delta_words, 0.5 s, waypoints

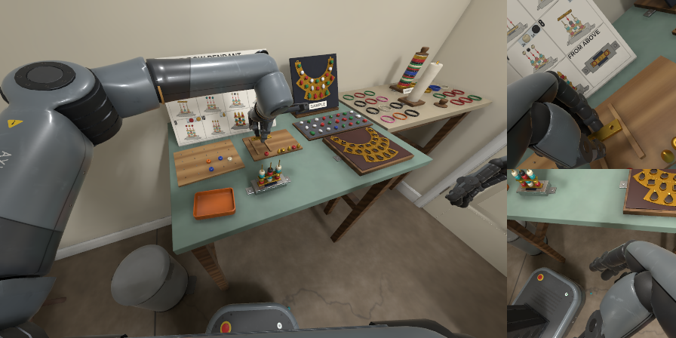R 426 253 150, -44 65 -62, -28 56 78, 96, tips 17 -13 122, 29 106 123, 6 107 125, -18 107 121. L 29 350 500, -2 100 6, 29 6 -95, 9, tips 16 -32 124, 24 -57 125, 6 -59 125, -13 -42 57. Base. Head -2 46. Camera 1267, 0 72 69, 100 0 0

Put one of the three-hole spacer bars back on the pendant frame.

R right 0 L right 16 up 61 near 133 ccw 1 close 9t502488496i499508497m500505498r500500500 B500500500
